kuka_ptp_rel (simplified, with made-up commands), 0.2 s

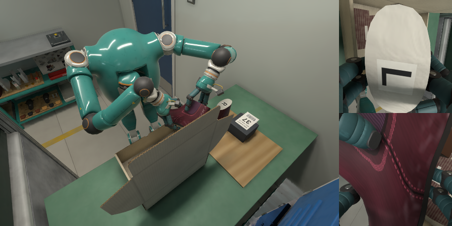R joints 79 18 -31 100 64 -97 123, 465 107 238, 15 53 -84, 71 -64 -28, 77, tips 0 -49 146, 12 49 146, -12 41 147. L joints 65 71 -24 111 103 -76 156, 483 161 287, 23 -62 -75, 14 -74 65, 48, tips 0 34 145, 12 -32 146, -12 -29 146. Torso joints 457. Base. Camera 886 -110 808, -61 25 -75, 41 91 -3

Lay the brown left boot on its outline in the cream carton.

R: PTP_REL {A1 -0.13, A2 0.64, A3 0.62, A4 0.37, A5 0.55, A6 -0.45, A7 -0.30}
R: GRIP(61.3)
L: PTP_REL {A1 1.05, A2 -0.76, A3 -0.64, A4 -0.04, A5 -0.57, A6 -0.14, A7 0.93}
L: GRIP(50.8)
L: SET_thumb({thumb_x 0.0, thumb_y 3.9, thumb_z 0.2})
L: SET_index({index_x 0.0, index_y -3.5, index_z 0.2})
L: SET_middle({middle_x 0.0, middle_y -3.9, middle_z 0.2})
